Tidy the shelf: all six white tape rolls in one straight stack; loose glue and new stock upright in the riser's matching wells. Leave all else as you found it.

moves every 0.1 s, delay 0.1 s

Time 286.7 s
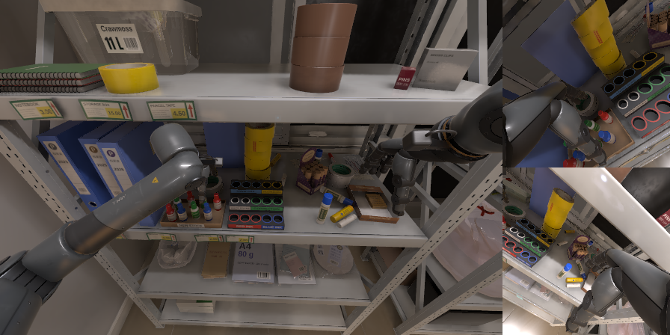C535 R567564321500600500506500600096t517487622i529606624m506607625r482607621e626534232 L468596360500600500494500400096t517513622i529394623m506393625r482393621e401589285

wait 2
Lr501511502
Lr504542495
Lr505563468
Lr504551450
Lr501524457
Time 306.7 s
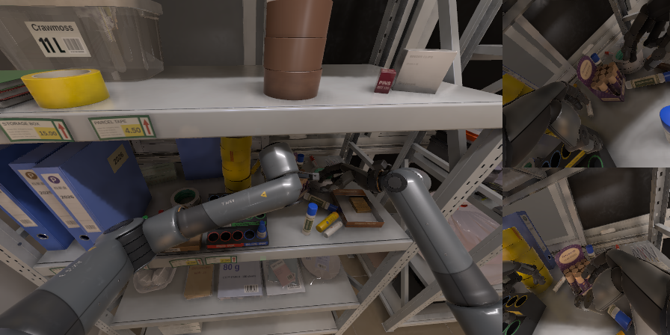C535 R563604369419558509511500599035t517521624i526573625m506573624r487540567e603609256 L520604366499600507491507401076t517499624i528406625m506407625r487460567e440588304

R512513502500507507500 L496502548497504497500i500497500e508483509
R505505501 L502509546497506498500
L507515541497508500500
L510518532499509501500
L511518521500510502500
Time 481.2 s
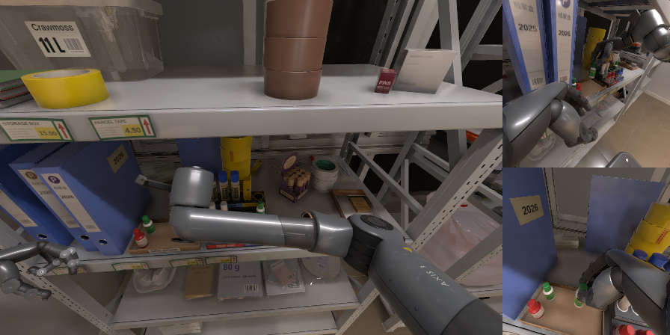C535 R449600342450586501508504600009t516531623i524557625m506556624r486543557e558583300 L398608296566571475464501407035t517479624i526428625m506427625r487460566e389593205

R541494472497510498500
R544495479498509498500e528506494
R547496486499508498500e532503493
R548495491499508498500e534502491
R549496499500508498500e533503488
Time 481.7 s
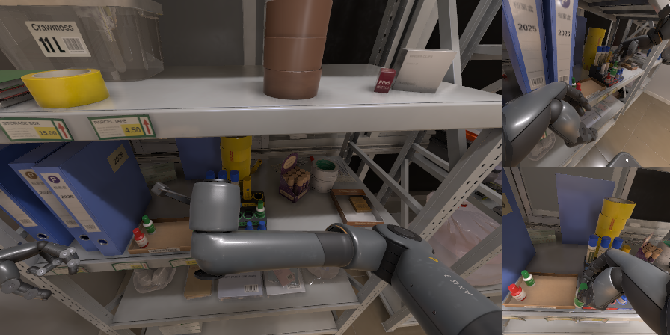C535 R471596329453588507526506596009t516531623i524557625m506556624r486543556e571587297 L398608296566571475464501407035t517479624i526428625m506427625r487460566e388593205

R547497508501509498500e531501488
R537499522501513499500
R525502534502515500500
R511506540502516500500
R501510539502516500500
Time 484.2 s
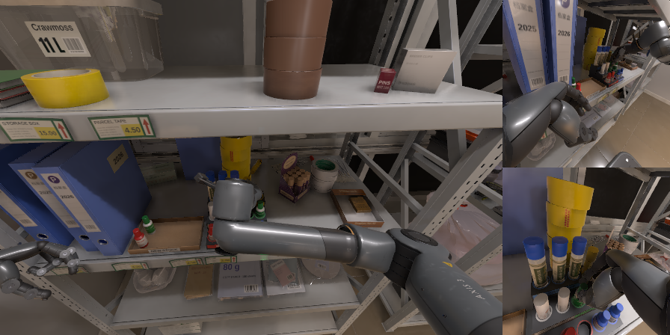C535 R492607350470591528561496579009t516531623i524557625m506555624r486543556e576587296 L398608296566571475464501407035t517479624i526428625m506427625r487460566e388593205

Ri499488495m500497498
R500500500
hold
Rt502511497i499491497m500498499
Rt501504499i500497499m500499500
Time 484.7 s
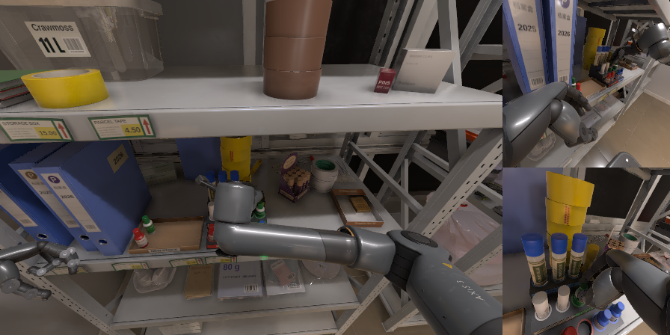C535 R492608350470591528561496579009t516531623i524557625m506555624r486543556e576588295 L398608297566571475464501407035t517479624i526428625m506427625r487460566e388593205

Rt500499500i500501500m500501500
Rt500499500i500501500
Rt500498500i500501500m500502500
Rt500498500i500502500m500503500
Rt500495500i501506499m500507500r500499502
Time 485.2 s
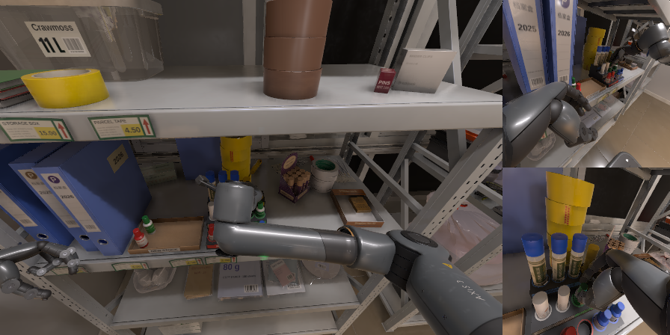C535 R492608350470591528561496579013t516529624i525560625m506557624r486543556e576588295 L398608296566571475464501407035t517479624i526428625m506427625r487460566e388593205

Rt501497500i501506499m500507500r500499505
Rt501500500m500505501r500499505
Rt501502500r500499506
R501499499r500499505
R506497495m500501500r500499504
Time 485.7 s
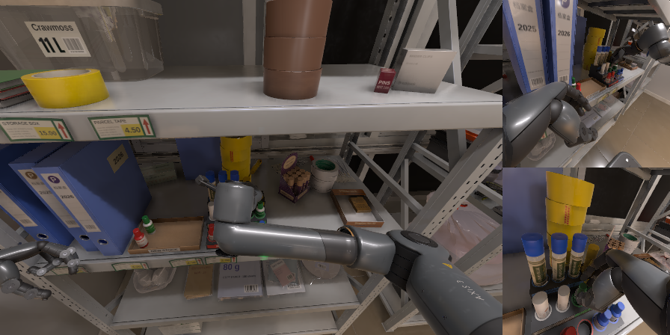C535 R492608350470591528561496579021t517527624i525566624m506564625r487541563e576588295 L398608296566571475464501407035t517479624i526428625m506427625r487460566e388593205

R510494490t500501500i500499500e511498497
R507485487501498502500r500500501e510496498
R498475487502496504500t500497500i500503500m500504500r500500501e506495501
R484470492503494505500t500495500i500505500m500505500
R470468497504492505500
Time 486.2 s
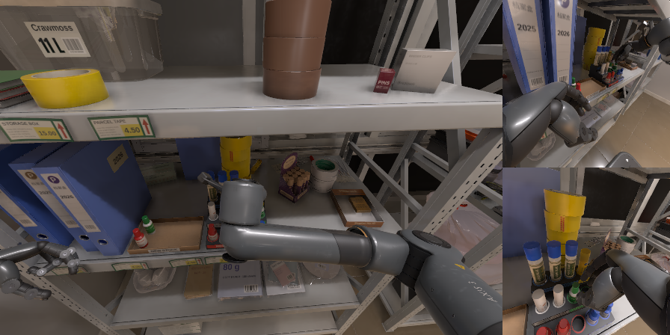C535 R493600345465589528558497581024t517527624i525567624m506567625r487540566e579587295 L398608297566571475464501407035t517479624i526428625m506427625r487460566e388593206

R460473499503491504500
R455482499502491503500e472490511
R453494499501490501500e470489510
R453504498499490499500e469493507
R454513496498491499500e468497504
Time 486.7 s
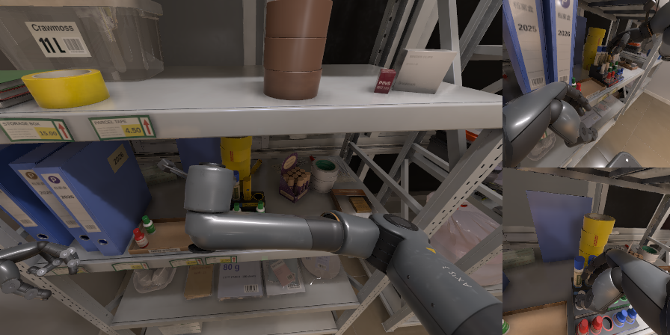C535 R470591344456587525543496590030t517524624i526570624m506570625r487540567e567582300 L398608297566571475464501407035t517479624i526428625m506427625r487460566e388593205

R455518495498492499500e469495503
R455521493498493499500e472488504
R456522491498494499500e471489502
R457521489498494501500e469496498
R457519488499495502500e469500495
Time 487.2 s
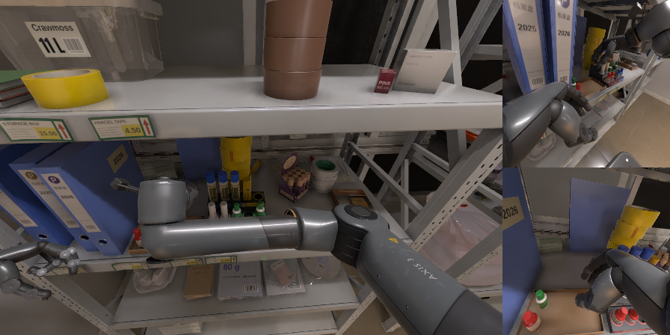C535 R446600341456588515531499595030t517523624i526570624m506570625r487540567e549577302 L398608296566571475464501407035t517479624i526428625m506427625r487460566e388593205

R462516489500495503500
R470513491500494504500
R483508494
R494503498500498501500
hold
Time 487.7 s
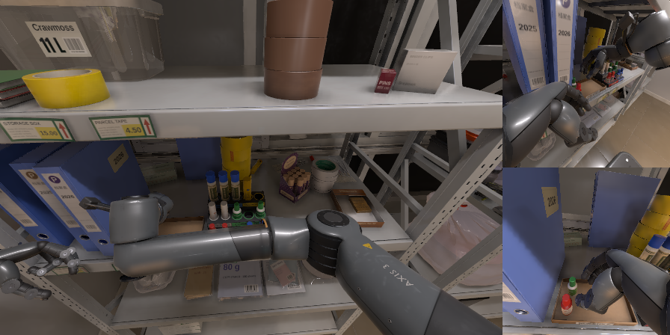C535 R430607336451586510523501597030t517523624i526570624m506570625r487540567e538578300 L398608296566571475464501407035t517479624i526428625m506427625r487460566e389593205

hold
hold
hold
R488504496e490488501
R478510493e481480500
R479514493e482481499
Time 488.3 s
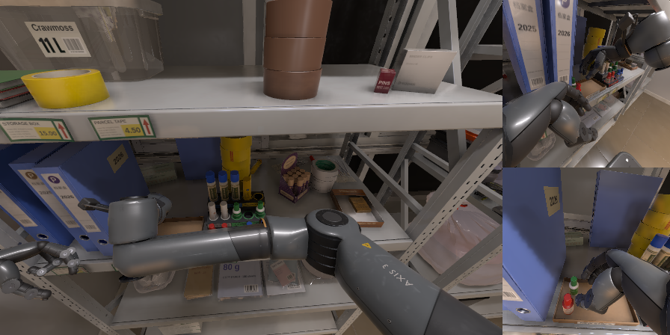C535 R427608335451586510522501598030t517523624i526570624m506570625r487540567e535576300 L398608296566571475464501407035t517479624i526428625m506427625r487460566e388593205

R487517495e488488499
R495516498e494492500
R500512500e498494501
R501506500
hold
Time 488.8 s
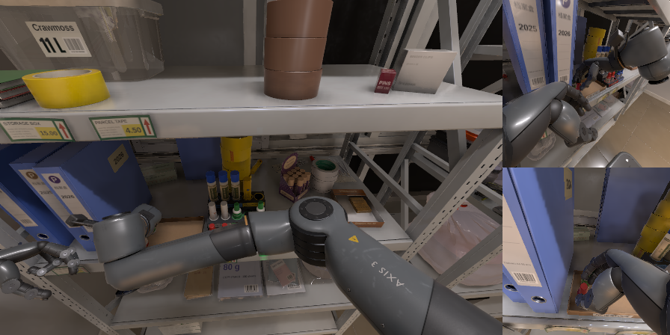C535 R421615333451586510522501597030t517523624i526570624m506570625r487540567e530570300 L398608296566571475464501407035t517479624i526428625m506427625r487460566e389593205

hold
Rt500503500i500498500m500497500
Rt500505500i500496500m500495500
Rt500505500m500495500
Rt500505500i500496500m500495500
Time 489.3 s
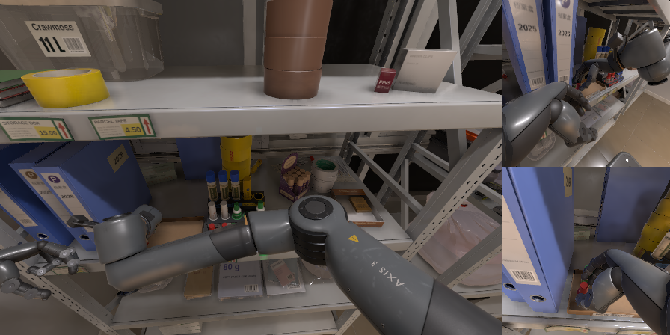C535 R421616333451586510522501597026t517526624i525568624m506568625r487540567e530569300 L398608297566571475464501407035t517479624i526428625m506427625r487460566e389593205

Rt500504500i500496500m500495500
Rt500504500i500496500m500495500
Rt500504500i500496500m500495500
Rt500504500i500496500m500495500
Rt500499500i500496500m500495500
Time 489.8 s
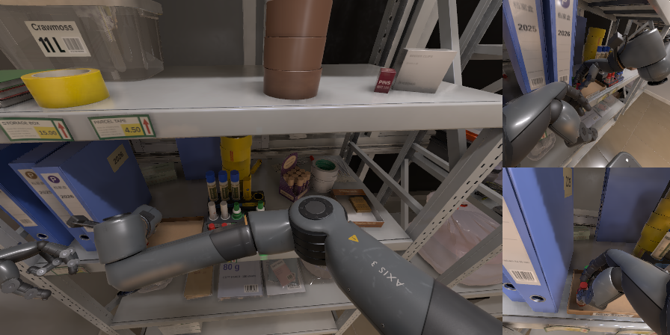C535 R421616333451586510522501597013t517532624i525562624m506560625r487540567e530570300 L398608297566571475464501407035t517479624i526428625m506427625r487460566e388593205

Rt500503499i500499500m500498499
Rt501510497i500497499m500497498r500500498
Rt501517495i500495498m500495497r500500497
R500499500i500494498m500493497
R501495500t502515495i499493497m500491496r500500497e500495501
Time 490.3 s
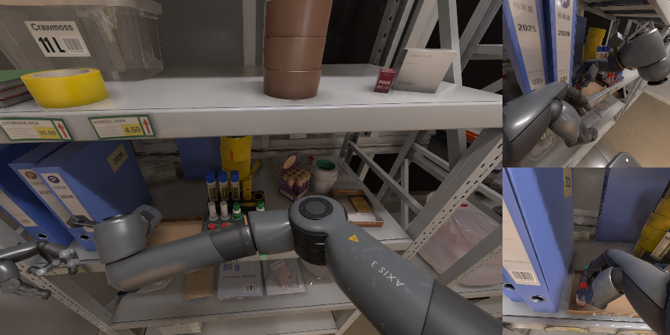C535 R421616333451586510522501597010t517534623i525561625m506559625r487540565e530569300 L398608296566571475464501407035t517479624i526428625m506427625r487460566e388593205

R501490500i499492497r500500497e501487503
R500486500r500500497e500482503
R500485500r500500497e500480503
R500489501e500486502
Rr500501497e500494501
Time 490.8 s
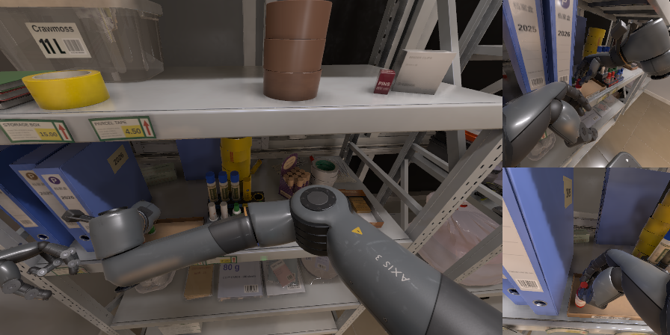C535 R421611333450586510522501597009t517535623i525561624m506559625r487540561e530563301 L398609297566571475464501407035t517479624i526428625m506427625r487460566e389593205

hold
hold
R510489498r500501499
R521479497499501499500
R534477496497502498500
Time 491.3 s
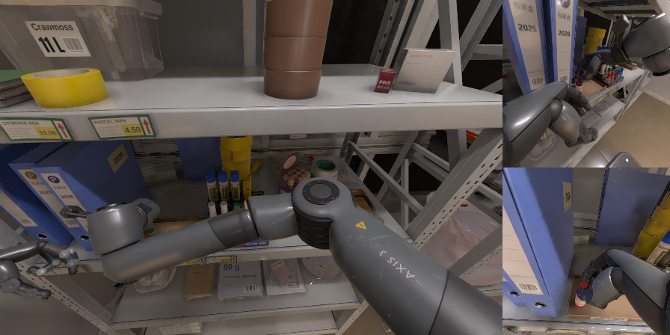C535 R422608333451586510522501597009t517535623i525561624m506559625r487541558e532560302 L398608296566571475464501407035t517479624i526428625m506427625r487460566e389593205

R545480495496502498500e540491510
R551483495497502498500e545489509
R553485495496501498500e548491506
R553486495496500498500
R552486496496499498500
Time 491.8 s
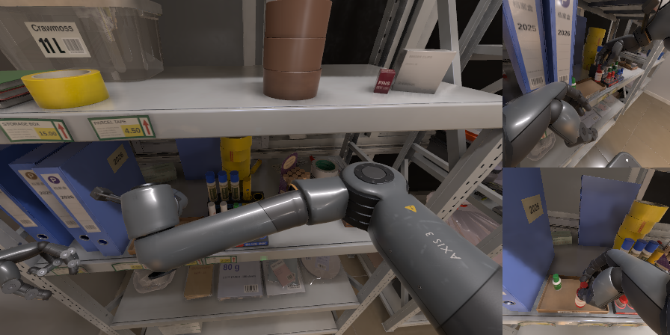C535 R445598330453588507525506597009t517535623i525561624m506559625r487542557e552556306 L398608296566571475464501407035t517479624i526428625m506427625r487460566e388593205

R553488497496498498500
R554488499496497498500e554494490
R554488501497496498500e555492485
R553491504499495499500e556494479
R549501511503495501500
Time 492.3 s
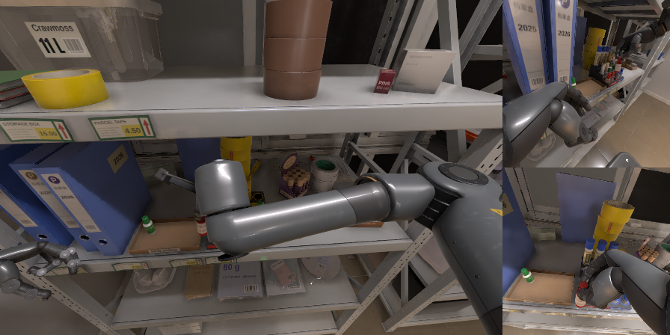C535 R474591329455589500521511597009t517535623i525561624m506559625r487542557e581554302 L398608296566571475464501407035t517479624i526428625m506427625r487460566e388593205

R543512517507495502500
R528529517509496502500
R512541514508498502500
R502539508505499501500
R499530503e499516498
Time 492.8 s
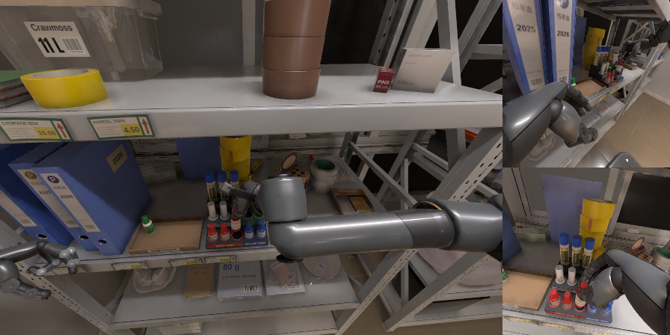C535 R492600337453588507513500599009t517535623i525561624m506559625r487542557e601561291 L398608297566571475464501407035t517479624i526428625m506427625r487460566e388593206

R499517500e500507499
R500507500
hold
hold
hold
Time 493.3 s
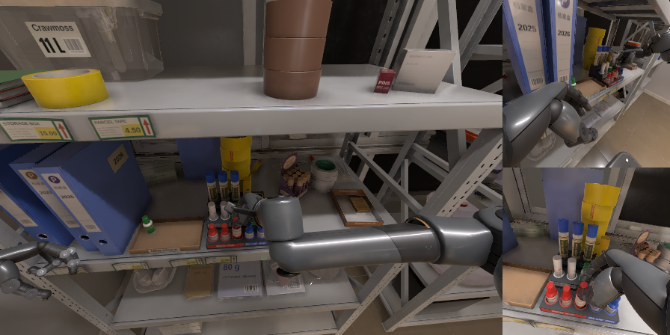C535 R492609338453588508513498599009t517535623i525561624m506559625r487542557e601566290 L398608297566571475464501407035t517479624i526428625m506427625r487460566e388593206

R500499500
hold
Rt503513496m500490495r500501499
R500501500
R500502501
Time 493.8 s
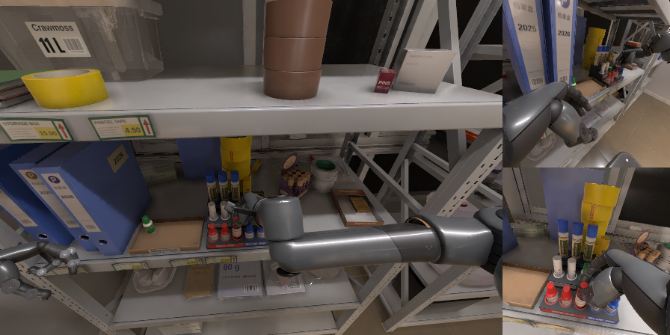C535 R492609338453588508513498599009t517534623i525561624m506558625r486543557e601566290 L398608297566571475464501407035t517479624i526428625m506427625r487460566e388593205

R500504502
R500507501
R500509500
R500509499
R501511499t500514495m500494497
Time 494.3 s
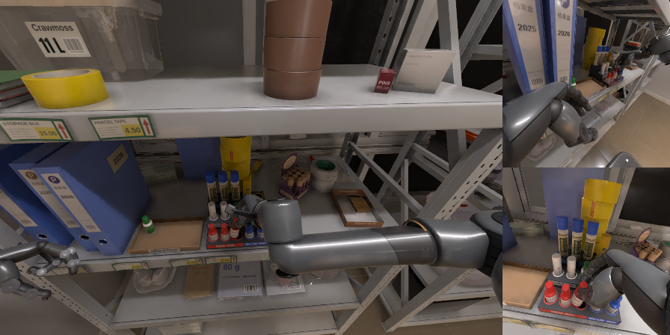C535 R492612338452587509513497599008t519534623i525561624m506556624r486543556e601568290 L398608297566571475464501407035t517479624i526428625m506427625r487460566e388593206

R500514500
R499515501
hold
hold
hold
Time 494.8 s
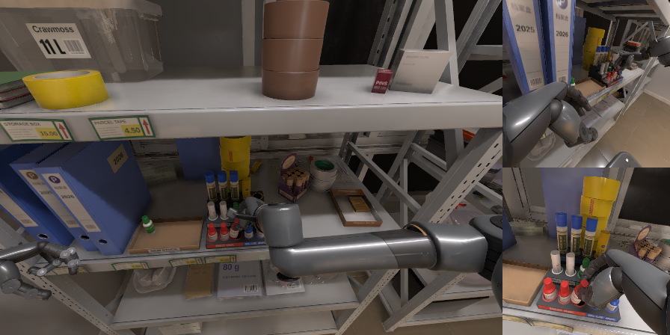C535 R493613338452587509513497599008t519534623i525561624m506555623r486543556e601569290 L398608297566571475464501407035t517479624i526428625m506427625r487460566e388593206

hold
R498505501 L498501502
R499500501500500500500
R500495500e501494500 L499501502
R501491499
R502492498
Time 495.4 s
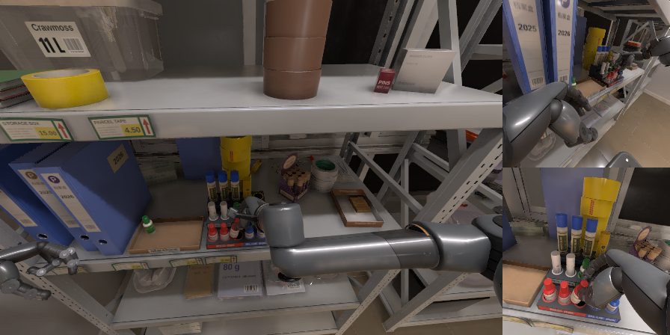C535 R493612337452587509513497599008t518534623i525562624m506556623r486543556e602568288 L398608296566571475464501407035t517479624i526428625m506427625r487460566e388593205

hold
hold
hold
Rt502514496
hold
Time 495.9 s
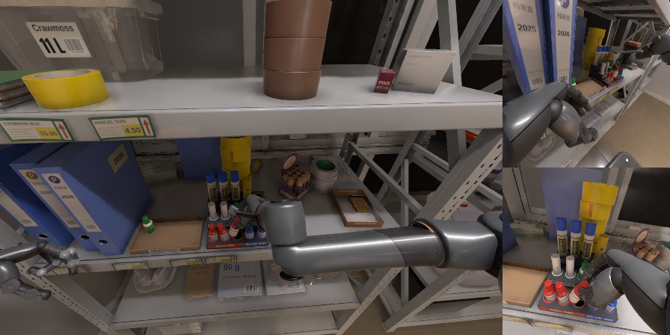C535 R494610337452587509513497599007t517535623i525562624m506555623r486543556e602567289 L398608296566571475464501407035t517479624i526428625m506427625r487460566e388593205

R500499500500500499500
R499499499500500496500
R498498499501500492500
R498498500502500490500
R497498500502500490500
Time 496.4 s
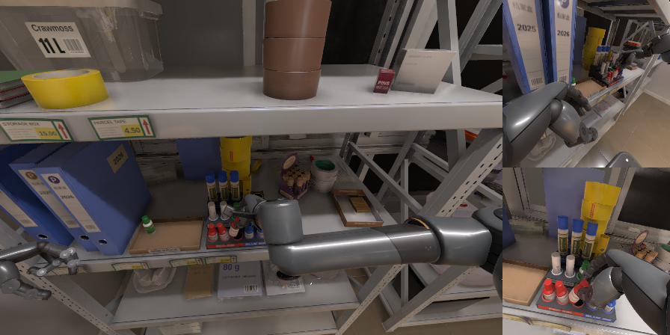C535 R493610337457590510513496599007t518535623i525562625m506555623r486543556e600566291 L398608296566571475464501407035t517479624i526428625m506427625r487460566e388593205

R497498499501500490500
R498498498501500490500
R498499499501500490500
R498499499501500491500
R499500500501500494500
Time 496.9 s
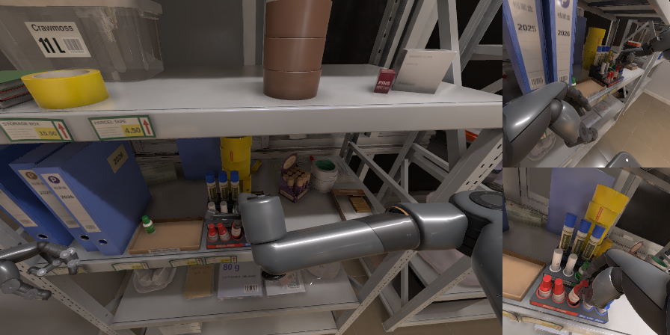C535 R493610337475596512512491599007t518535623i525562625m506555623r486543556e592562296 L398608296566571475464501407035t517479624i526428625m506427625r487460566e388593205

R500502500
R500505499500500500500t503514495i499490497e498499501
R500508499
R500507500
R500505500
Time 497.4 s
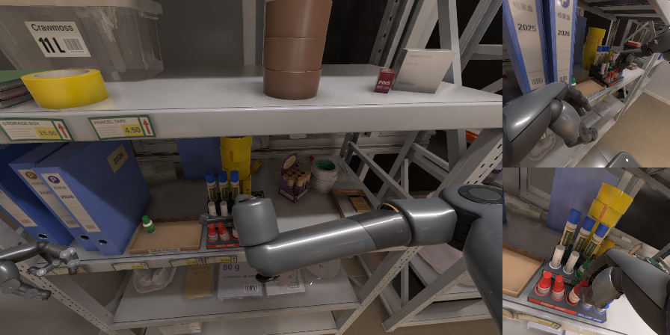C535 R492612337480597513511490599006t519535623i525563625m506554623r486543556e590561298 L398608296566571475464501407035t517479624i526428625m506427625r487460566e388593205

Rm500498500
hold
hold
R500503500
R500506500
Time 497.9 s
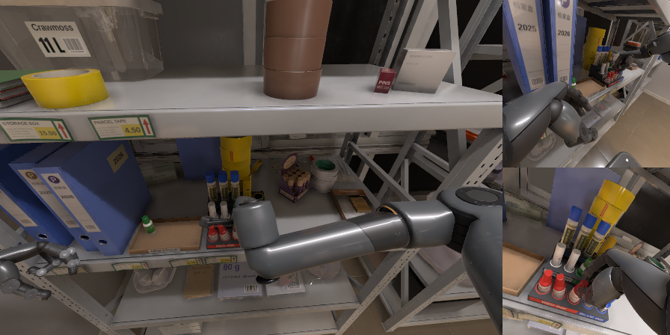C535 R492613337480597513511490599005t519536623i525563625m506552623r486543556e590562298 L398608296566571475464501407035t517479624i526428625m506427625r487460566e388593205

R500507500
R501506500
hold
R500501500
hold
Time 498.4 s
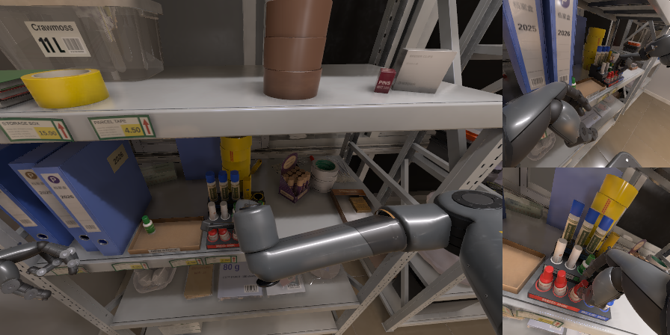C535 R493616337480597512511490599005t519536623i525563625m506552623r486543556e590564297 L398608296566571475464501407035t517479624i526428625m506427625r487460566e388593205

hold
Rt501510497i499491498m500500499
Rt500503499i500497499m500500499
Rt500499500i500501500m500501500
Rt500499500
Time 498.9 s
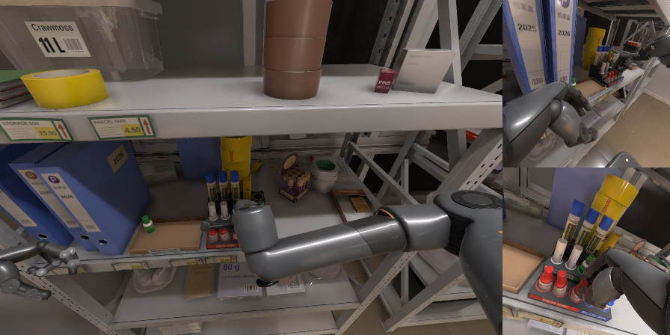C535 R492616337480597512511490599007t519535623i525564625m506553622r486543556e590564297 L398608296566571475464501407035t517479624i526428625m506427625r487460566e388593205

Rt500498500i500502500m500502501
Rt500498500i500502500m500503501
Rt500496500i500503500m500505501
Rt500498500m500504500
Rm500502500
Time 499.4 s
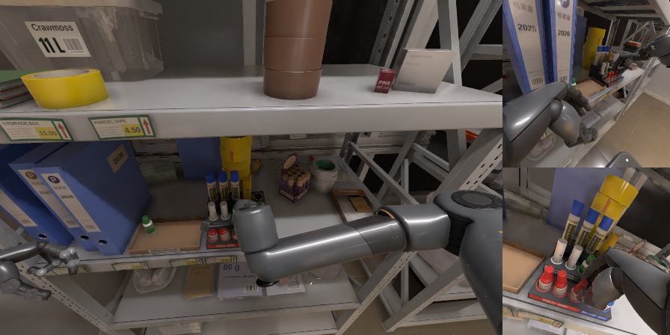C535 R492616337480597512511490599014t519531623i525567625m506557623r486543556e590564297 L398608296566571475464501407035t517479624i526428625m506427625r487460566e388593205

Rt499499500i500499499m500505500r500499504
R500499500t499498500i500498499m500506501r500497506
R500492500t498498500r500498507
R500484499t499496500i500501500m500506501r500499505
R497475497499500501500t499493501i500505501m500508501r500500504e501487501
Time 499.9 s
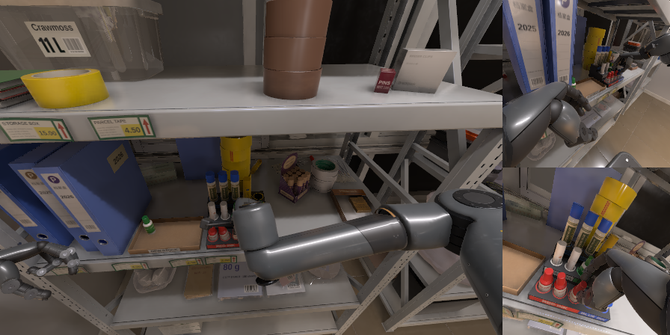C535 R492613337480597513511490599019t518529623i525566624m506564624r487540563e590563297 L398608296566571475464501407035t517479624i526428625m506427625r487460566e388593205

R492470495498499501500i500505500r500500503e497485503
R478475489496497502500e488490507 L500500500
R465485484494495504500t500498500e477495511
R457495487493492504500
R454502494493489504500
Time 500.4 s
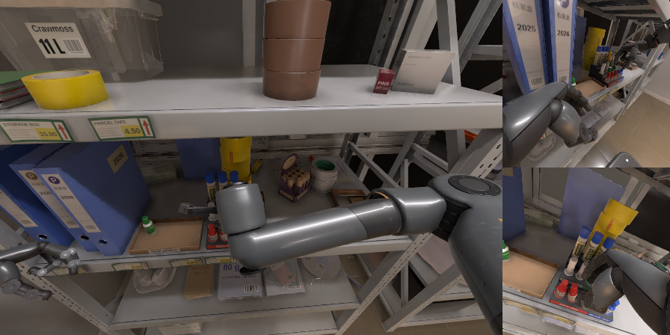C535 R481602331475597504506497600032t517523624i526571624m506571625r487540566e584558301 L398608297566571475464501407035t517479624i526428625m506427625r487460566e388593206

R455504506493487504500
R458504516494485504500
R460503524495485504500e473499506
R461502529496486505500
R461502530498489506500
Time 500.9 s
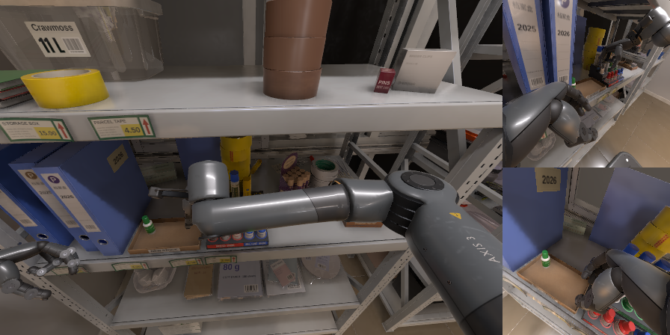C535 R457604337470594486480509598032t517522624i526571624m506571625r487540566e569560305 L398608296566571475464501407035t517479624i526428625m506427625r487460566e388593205

R460503528500492507500
R459504524502496508500
R459506519503500509500
R463506514502501510500e472511496
R471506510502501510500e479511496
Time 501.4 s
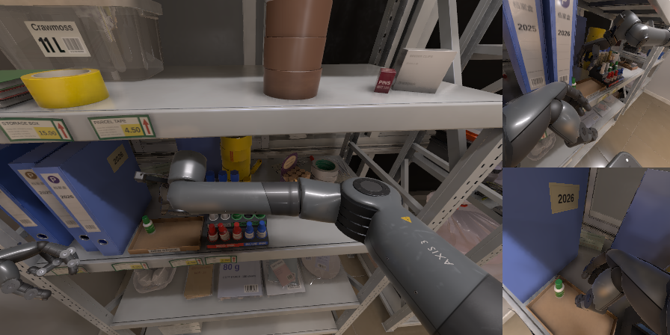C535 R435606349459589482470505595032t517522624i526571624m506571625r487540566e551564305 L398608296566571475464501407035t517479624i526428625m506427625r487460566e388593205

R483504506502501507500e489509497
R494502503
hold
hold
hold
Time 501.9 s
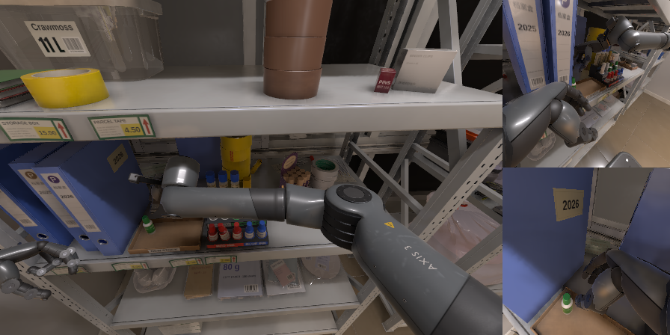C535 R428607352452586484470501595032t517522624i526571624m506571625r487540566e544567304 L398608296566571475464501407035t517479624i526428625m506427625r487460566e388593205

hold
R492505491
R484509483
R484514483
R490516489
R496516495500500501500
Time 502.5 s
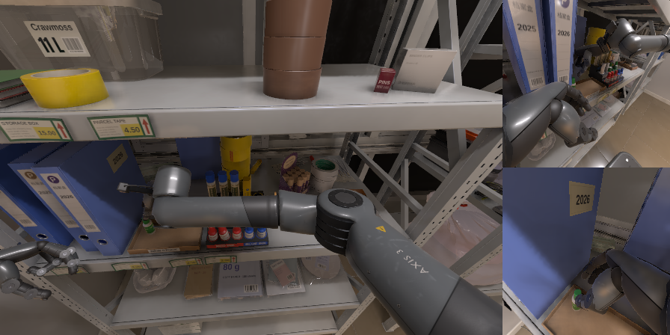C535 R423610347452586484471501596032t517522624i526571624m506571625r487540566e541569303 L398608296566571475464501407035t517479624i526428625m506427625r487460566e388593205

R500512499
R501507500
hold
hold
Rt500504500i500498500m500497500
